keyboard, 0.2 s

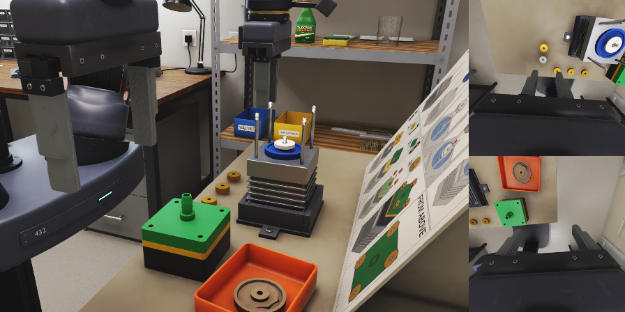R -105 124 324, 0 100 0, -36 0 -93, 96. L 53 161 667, 0 100 -1, -36 -1 -93, 34. Camera 301, 0 37 93, 100 0 0

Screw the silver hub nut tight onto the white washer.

L> a1 f52 w9
